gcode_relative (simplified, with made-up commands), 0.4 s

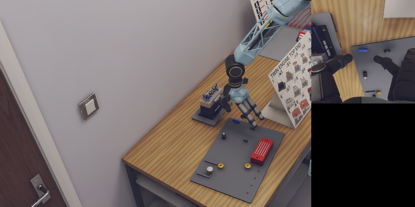R 653 -29 69, -1 0 -100, -100 2 1, 58, tips 0 -41 165, 30 123 159, 0 40 167, -30 124 157. Camera -174 1180 1424, 58 -50 -65, -73 -66 -14

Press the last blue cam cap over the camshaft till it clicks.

G91 G1 X-0.4 Y0.4 Z-13.2 A0.1 B-0.1 C1.8 S57.6
